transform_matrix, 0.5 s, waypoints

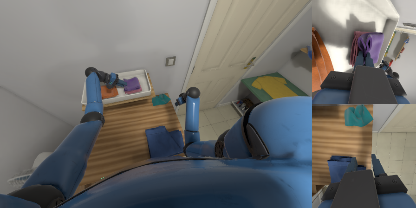R 491 -313 1064, 34 6 -94, 17 -98 0, 45. L 701 70 1163, 5 -73 -68, 0 -68 73, 10. Base. Camera 98 -18 1749, 53 -14 -84, -26 -97 0
right matrix: 0.925 0.174 0.337 0.491 0.163 -0.985 0.062 -0.313 0.343 -0.002 -0.939 1.064; gripper: 0.045
left matrix: 0.999 -0.001 0.050 0.701 0.036 -0.681 -0.731 0.070 0.035 0.732 -0.681 1.163; gripper: 0.010
base: 0.000 0.000 0.000

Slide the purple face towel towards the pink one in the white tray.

right matrix: 0.925 0.175 0.337 0.491 0.163 -0.985 0.062 -0.313 0.343 -0.002 -0.939 1.064
left matrix: 0.999 -0.001 0.050 0.701 0.036 -0.682 -0.730 0.069 0.034 0.731 -0.681 1.166; gripper: 0.024
